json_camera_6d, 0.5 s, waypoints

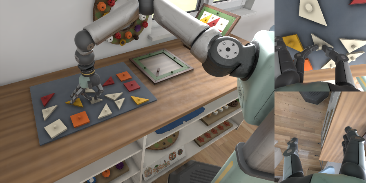R 728 -205 861, -2 75 66, -75 -45 49, 126, tips 0 -75 145, 23 74 147, 0 74 147, -23 74 147. L -217 28 876, -2 74 67, 97 -14 19, 7, tips 0 13 145, 23 -98 133, 0 -12 146, -23 -99 132. Base. Camera 646, 3 -74 -67
{"right": {"position": [0.728, -0.205, 0.861], "rotation": [-0.665, 0.479, -0.572, -0.746, -0.452, 0.489], "gripper": 0.126, "thumb": [0.000, -0.075, 0.145], "index": [0.023, 0.074, 0.147], "middle": [0.000, 0.074, 0.147], "ring": [-0.023, 0.074, 0.147]}, "left": {"position": [-0.217, 0.028, 0.876], "rotation": [-0.235, -0.660, 0.714, 0.972, -0.142, 0.188], "gripper": 0.007, "thumb": [0.000, 0.013, 0.145], "index": [0.023, -0.098, 0.133], "middle": [0.000, -0.012, 0.146], "ring": [-0.023, -0.099, 0.132]}, "base": [0.000, 0.000, 0.000]}

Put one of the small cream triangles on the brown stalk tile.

{"right": {"position": [0.728, -0.205, 0.861], "rotation": [-0.665, 0.479, -0.573, -0.746, -0.452, 0.489], "gripper": 0.126, "thumb": [0.000, -0.075, 0.145], "index": [0.023, 0.074, 0.147], "middle": [0.000, 0.074, 0.147], "ring": [-0.023, 0.074, 0.147]}, "left": {"position": [-0.215, 0.020, 0.868], "rotation": [-0.239, -0.662, 0.710, 0.971, -0.146, 0.190], "gripper": 0.000, "thumb": [0.000, 0.006, 0.142], "index": [0.023, -0.090, 0.139], "middle": [0.000, 0.001, 0.141], "ring": [-0.023, -0.088, 0.140]}, "base": [0.000, 0.000, 0.000]}
